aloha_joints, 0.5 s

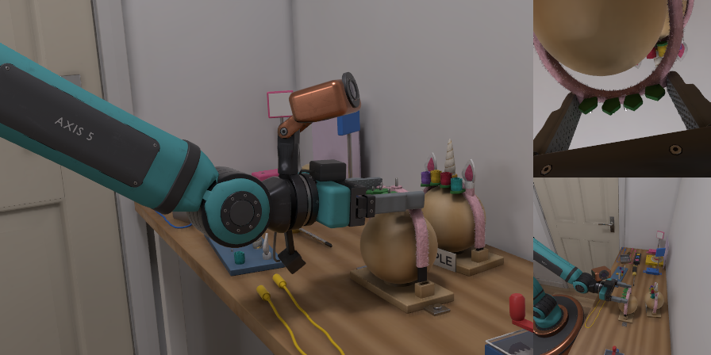R joints 9 -14 138 -4 -30 3, 659 -82 134, 99 -12 -9, 12 99 0, 84. Base. Camera 130 -716 352, 47 85 -23, 87 -49 -6
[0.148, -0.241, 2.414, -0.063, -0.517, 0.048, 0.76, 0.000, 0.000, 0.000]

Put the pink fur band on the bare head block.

[0.149, -0.232, 2.424, -0.061, -0.538, 0.046, 0.67, 0.000, 0.000, 0.000]
